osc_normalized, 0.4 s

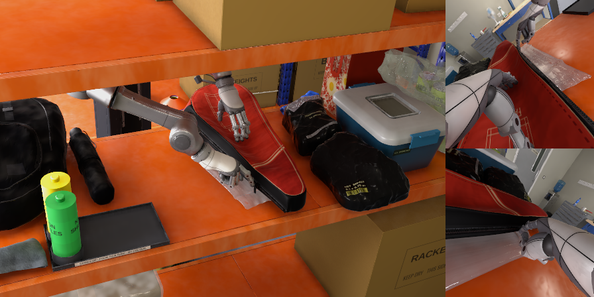R 769 -262 26, 5 21 -98, 86 49 14, 0, tips 27 85 102, 31 119 131, 6 43 71, -11 40 63. L 565 -56 50, 1 0 -100, -96 27 -1, 104, tips 7 21 127, 25 -124 128, 6 -124 128, -11 -125 124. Base. Camera 1664 -1295 1064, -56 62 -55, 72 69 5

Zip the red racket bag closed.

[0.128, -0.020, -0.006, 0.019, -0.009, -0.063, 1.00, 0.000, 0.000, 0.000, 0.000, 0.000, 0.000, 0.000, 0.000, 0.000, 0.000, 0.000, 0.000, 0.000, 0.000, 0.000, 0.000, 0.000, 0.000, -1.00, 0.000, 0.000, 0.000, 0.000, 0.000, 0.000, 0.003, 0.000, 0.008, 0.000, 0.000, 0.000, 0.000, 0.000, 0.000]
